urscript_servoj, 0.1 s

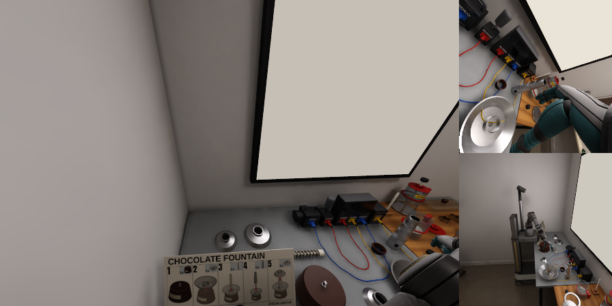R joints 75 32 2 78 27 32 -69, 262 -551 253, -13 -30 -95, 87 -49 3, 81, tips 13 -10 103, 18 89 104, 3 90 105. Torso joints 583. Base. Camera 30 152 784, 88 -5 -47, -6 -100 0
servoj([1.3146, 0.5644, 0.0323, 1.3613, 0.4628, 0.5614, -1.1958])
rq_move(0)
set_thumb([0.013, -0.010, 0.103])
set_index([0.018, 0.089, 0.104])
set_middle([0.003, 0.090, 0.105])
set_torso([0.583])
set_base([0.000, 0.000, 0.0000])

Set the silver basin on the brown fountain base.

servoj([1.3270, 0.8079, 0.0608, 1.2117, 0.4475, 0.4161, -1.3086])
